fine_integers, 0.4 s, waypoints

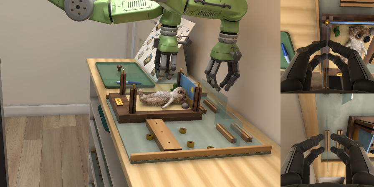R 655 -34 108, 0 0 -100, -100 0 0, 15, tips 18 -15 147, 18 16 146, -18 15 147, -18 -15 146. L 494 91 106, -1 2 -100, -1 -100 -2, 0, tips 19 6 146, 18 -6 146, -18 -6 146, -18 6 146. Base. Camera 108 -1015 455, 25 91 -34, 97 -24 7
65509,-3393,10808,22244,-22178,-37,1497,1823,-1533,14664,1842,1564,14645,-1842,1546,14664,-1842,-1526,14650,49357,9146,10574,-31186,111,129,0,1855,622,14582,1842,-641,14618,-1842,-635,14591,-1842,632,14576,0,0,0

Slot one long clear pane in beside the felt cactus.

65674,-3404,7726,22257,-22200,-72,1556,1822,-1495,14580,1842,1544,14631,-1842,1528,14651,-1842,-1501,14570,49372,9160,11587,-31188,112,126,158,1855,897,14525,1842,-932,14594,-1842,-925,14568,-1842,889,14544,16,-1,1
